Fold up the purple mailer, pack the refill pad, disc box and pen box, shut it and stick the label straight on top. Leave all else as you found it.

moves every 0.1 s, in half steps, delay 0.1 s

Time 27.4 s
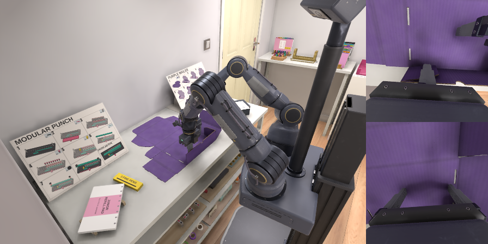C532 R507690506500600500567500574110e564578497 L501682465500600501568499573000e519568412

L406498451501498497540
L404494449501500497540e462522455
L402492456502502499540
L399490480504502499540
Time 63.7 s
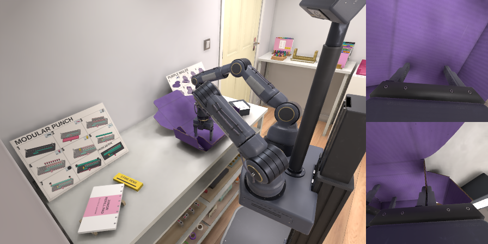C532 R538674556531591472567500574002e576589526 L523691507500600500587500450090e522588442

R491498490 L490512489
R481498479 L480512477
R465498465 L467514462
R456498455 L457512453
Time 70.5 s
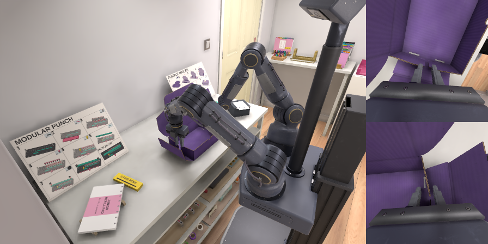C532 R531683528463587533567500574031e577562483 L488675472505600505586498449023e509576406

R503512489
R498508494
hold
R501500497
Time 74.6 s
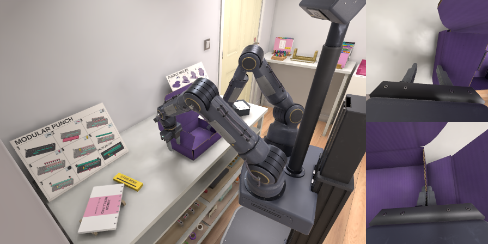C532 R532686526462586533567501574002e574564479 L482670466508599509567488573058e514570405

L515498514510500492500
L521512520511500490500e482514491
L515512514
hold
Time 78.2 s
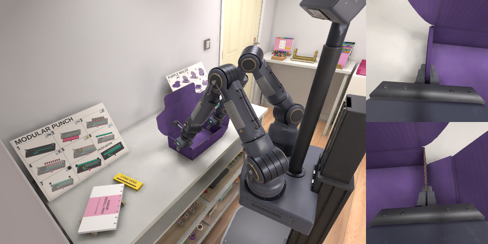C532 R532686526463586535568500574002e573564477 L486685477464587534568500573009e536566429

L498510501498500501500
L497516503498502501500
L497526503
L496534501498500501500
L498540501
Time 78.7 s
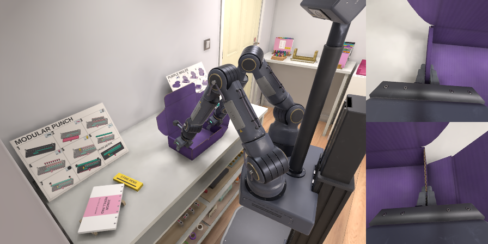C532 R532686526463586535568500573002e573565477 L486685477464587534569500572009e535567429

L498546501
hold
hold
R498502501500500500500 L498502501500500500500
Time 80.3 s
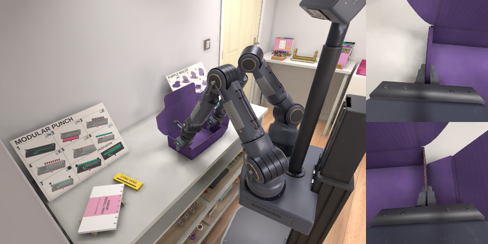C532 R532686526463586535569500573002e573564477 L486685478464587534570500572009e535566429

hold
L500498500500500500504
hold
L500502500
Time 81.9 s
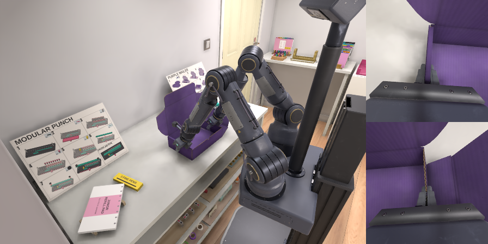C532 R532686526463586535568500573002e573564477 L485687478465588533570501572009e534568430

L500514500499500503504
R500498500500500500500 L501498497500500500500
hold
hold
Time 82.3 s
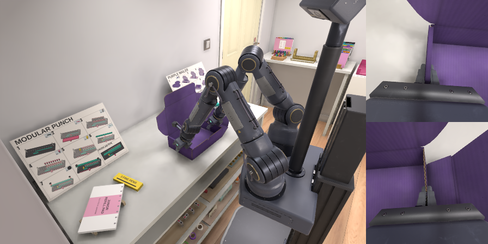C532 R532686526463586535569500573002e573564477 L485687478465588533570500572009e533568430

L502498499500500500504
L502498499500500500497
L502502499
L502510499499502503500
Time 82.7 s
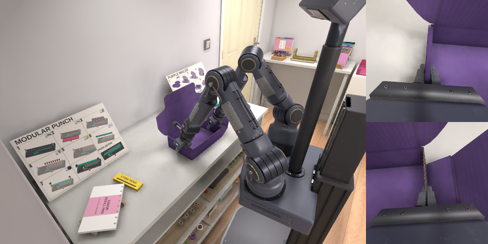C532 R532686526463586535569500573002e573564477 L485687478465588533570500572013e533568430

L503514501499502503503
R501500497 L502520499
L502522499
hold
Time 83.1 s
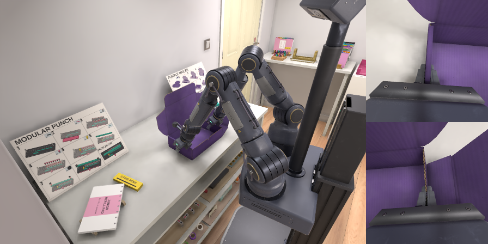C532 R533686526463586535569500573002e573564477 L485688478465588533570501571010e534569432

hold
hold
hold
hold
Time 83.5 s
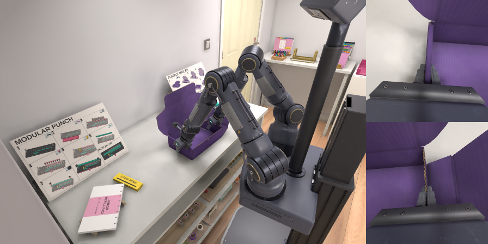C532 R533686526463586535569500573002e573564478 L485689478466588532570501571013e533569431

hold
R500498500501498502526 L498514501503498503497
R500496500 L498510501
R503494501
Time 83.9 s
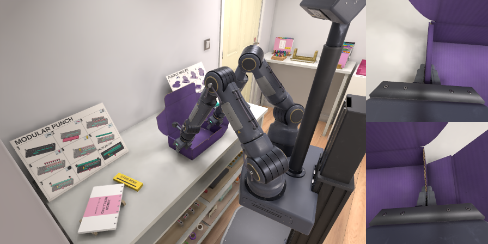C532 R533686526463586534569500573002e573564478 L485689478466589532570501571013e533569431

R504490501500500500500 L500510500503500503496
R506468498498500494500
R507444496494500489500
R508420493491502486500
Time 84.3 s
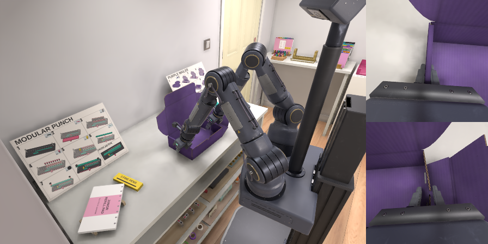C532 R533681526466588534569498573028e577562479 L485689478466588532570501571009e533569431

R510404492491502484500
R511398494491502484500 L499510498503500503496
R517406501491502484497
R538442527491502484496
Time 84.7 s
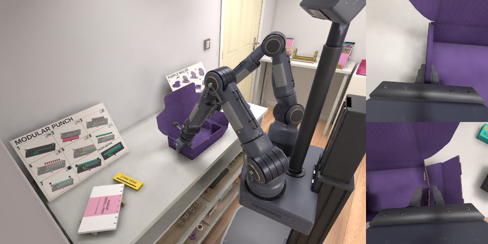C532 R535661525477593528569496572028e599552486 L485689478466588532570501571009e533569431

R560478556491502484500 L499510498501500504509
R570504572491502484500
R570514572493502484497 L500510500
R565530565493502484500
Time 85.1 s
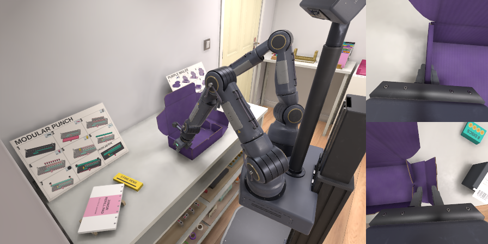C532 R548657537489597521570493571021e608551494 L485689478466588532570501572009e533569431

R556548555491502484497 L497510499503500503509
R533572531491502484500
R511588507493502484497
R499584498493502484500
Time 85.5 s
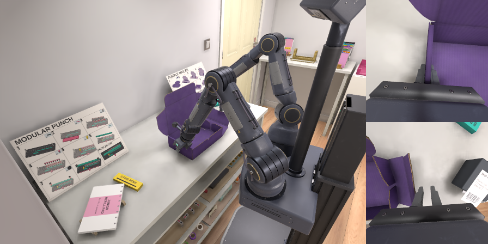C532 R557669547501599514569489571015e602555501 L486689478466588532570501572010e533569431

R499566498493502485497
R501536497495502491500
R501508497499500498497
hold
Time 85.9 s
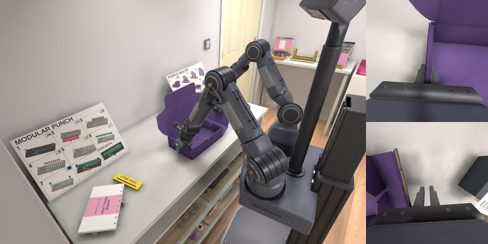C532 R557681547510599510569486571008e589563506 L485689478466588532570501572010e533569431

R501498497500500500497
hold
R494500494499500503500
R465508465489500510500
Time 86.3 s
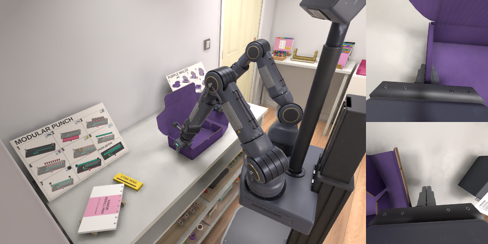C532 R557681546509599510569487571001e589563506 L485689478466588532570501572009e533569431

R442512437479498519540
R446490444476498523540
R462464460478500522540
R468462466486500515540
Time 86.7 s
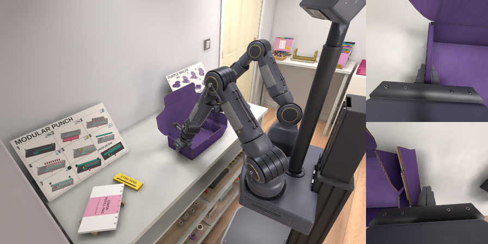C532 R547680537496600495569506572001e591563510 L485689478466588532570501572010e533569431

R471470469495500504540
R482462483500500500540
R494446496501500502540
R499454496497500503540
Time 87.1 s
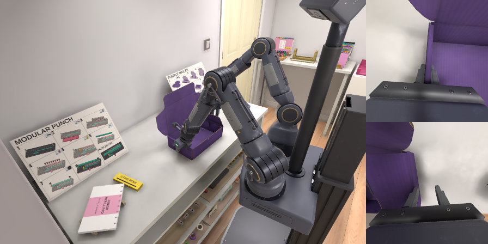C532 R542672532492599491569512572050e596561508 L485689478466588532570500572010e532569430

R493476492494500506528
R484500484490500509500
R480516477487500513487
R474526471488502514500
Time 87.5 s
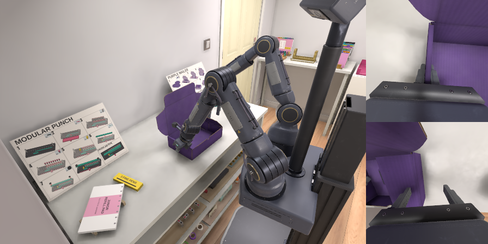C532 R541668531488598487568518571085e600559508 L485689478466588532570501572010e533569431

R468528466493502517469
R467522469504504518500
R471516476515506514464
R473518481524506509500
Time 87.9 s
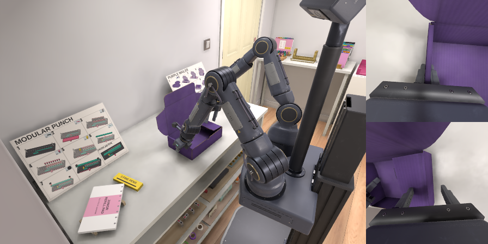C532 R534673524475596485567528569065e598561511 L485689478466588532569501572010e533569431

R477524487527506506500
R486528496528506503500
R496528506528504503500
R499524509527504506500
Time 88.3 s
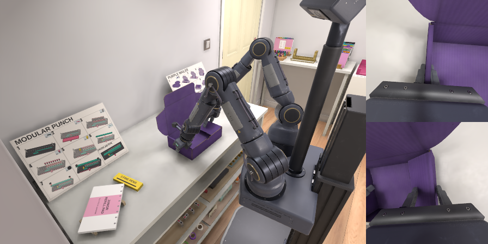C532 R530679522470595505568517571049e592560503 L485689478465588532569501572010e533569431

R499520511526504508496
R501516510523502507500
R504514511524502503491
R500516506527502498500
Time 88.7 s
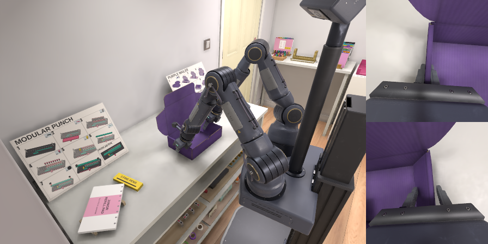C532 R530682524466592521569509572049e583560492 L485689478465588532569501572010e533569431

R497518503529500493486
R502514506525500488500
R504510507518500486490
R509510510515500487490
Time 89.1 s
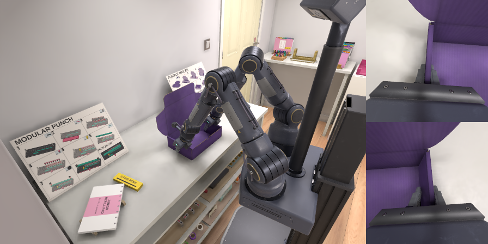C532 R530684526469587538569493572029e572565474 L485689478465588532569501572010e533569431

R513512513514502485490
R515510514514504485490
R516510516510506486490
R515510514506506492490
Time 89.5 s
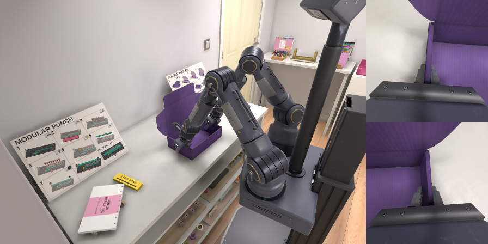C532 R530684526469587538567492573023e572565474 L485689478466588532569501572010e533569431

R511512509501504497490 L502510499
R508512504496504501493
R504512501491504505500
R504510501493502504500
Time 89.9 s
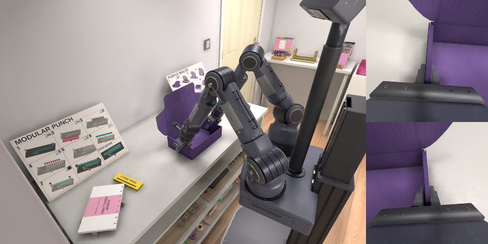C532 R531685527466587535569498573014e574564479 L485689478466588532569501572010e533569431

hold
hold
hold
R502498499500500500497 L502498499500500500500
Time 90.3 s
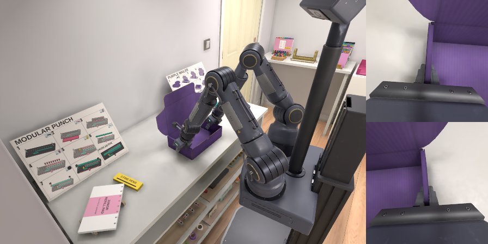C532 R531685527465587533569500572009e576563483 L485689478466588532569501572010e533569431

hold
hold
hold
hold
R502502499500500500505
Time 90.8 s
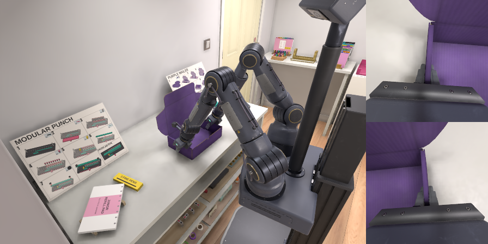C532 R532685527465587533569500572009e576563483 L485689479466588532569501572010e533569431

R502504499500500500504
R501508502502500499500
R501514502501498497500
R501514502 L499500498
R502514499502500499500
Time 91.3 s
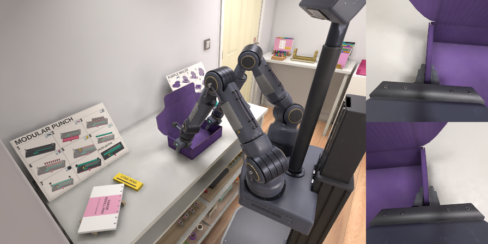C532 R531687528465588533568499573013e574564484 L485689479466588532569501572010e533569431

R502514499
R504518499
R504520501
R503522501
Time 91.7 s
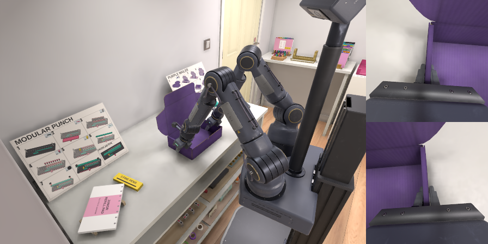C532 R531688528465588533568499573013e573565484 L485689478466589532569501572010e532569431

hold
hold
hold
R501512504505502503497
R501506504
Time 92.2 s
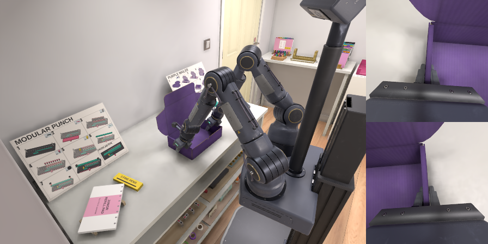C532 R531689527466589532568500573013e573565485 L485689478466589532569501572010e532569431

R501504502
hold
hold
hold
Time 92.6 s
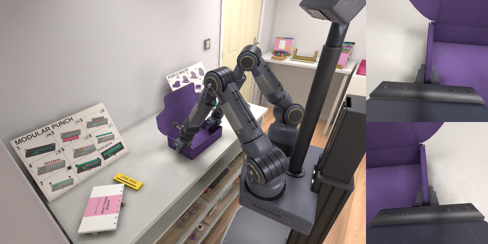C532 R531688527466588532569499573010e573565485 L485689478466589531569501572010e532569431

R503510501
R503514501503500503497
R503518501503500501509
R503522501
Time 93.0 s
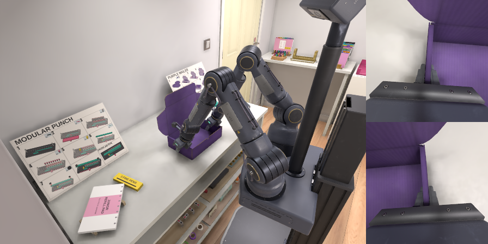C532 R531688527466588533569499573009e573565485 L485689478466589531569501572010e532569431

R503522501503500501497
hold
hold
R503520503503500501509
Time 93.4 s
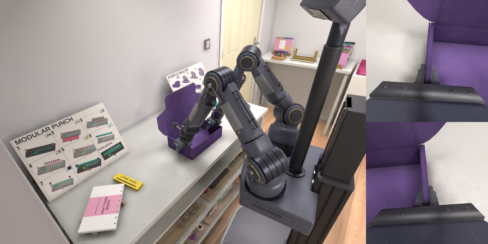C532 R531689527466588533568499573009e573565485 L485689478466589531569501572010e532569431

hold
hold
hold
hold
hold
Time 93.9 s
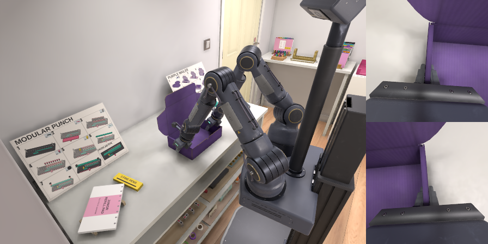C532 R531689527466588532568500573009e573566485 L485689478466589531569501572010e532569431

hold
R503516503505500503527 L500506500501502502526
R503514503 L500510500
R503512501503500503500
hold
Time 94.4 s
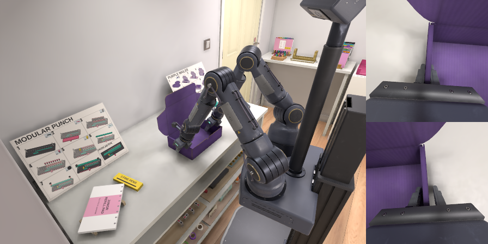C532 R531689528466588533568499573037e573566485 L485689478466589531569501572012e532569431

L501510502
hold
hold
L498510501
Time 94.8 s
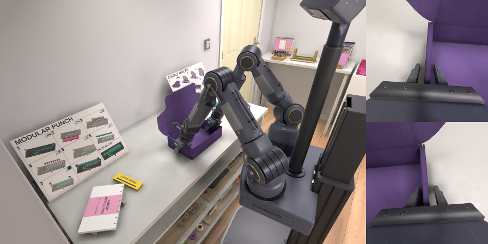C532 R531689528466588532568499573036e573565485 L485689478467589531569501572036e532569431

hold
hold
hold
R503490501501498502500 L498482501
R502466499497496503500 L499452503501502504500
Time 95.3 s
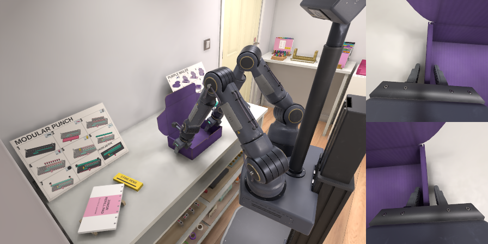C532 R532689527467589532568499573036e573565485 L485689478467589531570501572036e532569430

R499434498496496506500 L501416502501514508500
R503414495495496504500 L504396499497526511500
R501408497 L499392490498532513500
R500414500 L493400477497534516540
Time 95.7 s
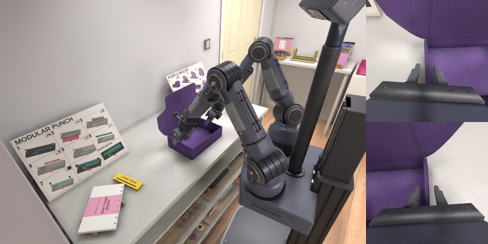C532 R532677527464589528566503575036e586558487 L485674479466588534576505565036e534561418

R499432503504502501500 L483424449497534518540
R497452505506504500500 L476450421497532518540
R499466503508504499500 L469466405498530520540
R503480497508504499500 L470476401499528521529
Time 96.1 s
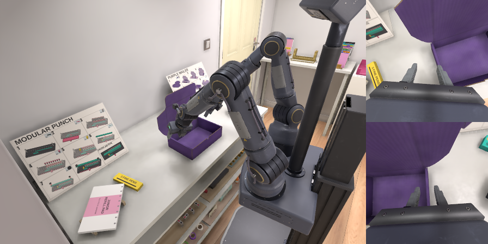C532 R531661528464588531567501574036e597552482 L481656466464583542589518541059e534555395

R505492496 L473478399498526526500
R504496499502502499500 L475478399499524528500
L480482406497518528500
L480484408495512529500
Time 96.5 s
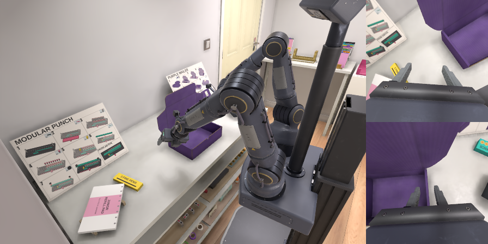C532 R531659528465587534568499573036e597551477 L475651447458577548591533525080e537554373

L483484409493506530500
L479482396490500533500
R502500499 L475488392488496533500
L470496394487492532500
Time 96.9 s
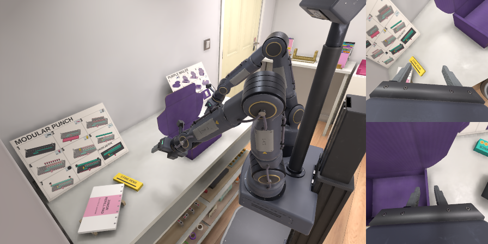C532 R531659528465587534569499573036e597551477 L470648423441567545580558518080e548553364

L456508399487488532500
L442520407485484530500
L431536424481482527500e423524502
L423548439481480527500
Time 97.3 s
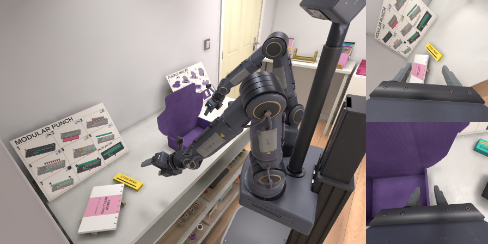C532 R531659528465587534569499573036e597551477 L459651403423556533563576517080e547553364

L421556450481480525500
L420560461481480525500
L422560469478480524500
L431562474478480524500
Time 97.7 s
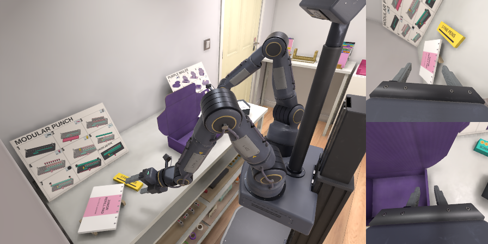C532 R531659528465587534569499573036e597551477 L442663392411543513545588513080e523563367

L447554479478480524500
L465544488478478522500
L482526497484484516500
hold
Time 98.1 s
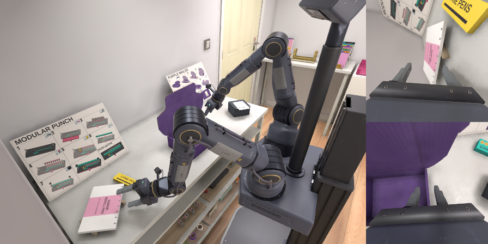C532 R531659528465587534569499573036e597551477 L431674388405529493529596503080e503579376

L501500502
hold
hold
hold
hold
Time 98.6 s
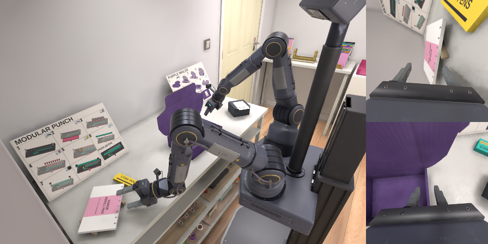C532 R531659528465587534569499573036e597551477 L431675388404527492527596502080e501583379

L503498503
hold
hold
hold
L476506497
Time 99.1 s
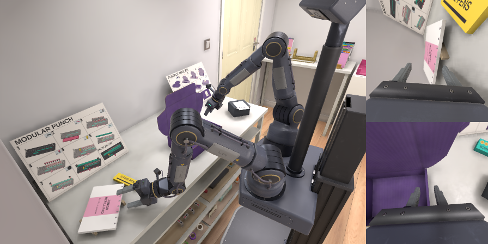C532 R531659528465587534569499573036e597551477 L431675388404527492527596503080e501583379

L452512495498498501500
L449514493
L463508497
L478504497
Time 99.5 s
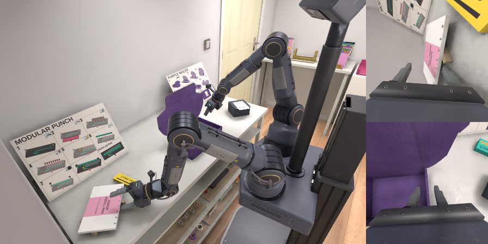C532 R531659528465587534569499573036e597551477 L422677387404527491527596502080e498586380

L487502498500500500497
L496498499
L503494501
L507490502500500500497
